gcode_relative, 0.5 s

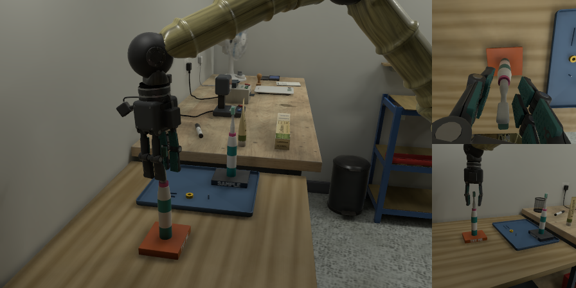R 850 -110 192, -6 4 -100, -57 -82 0, 40. Camera 793 611 514, -7 -93 -35, -100 8 1

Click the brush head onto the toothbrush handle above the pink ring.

G91 G1 X0.2 Y0.6 Z79.6
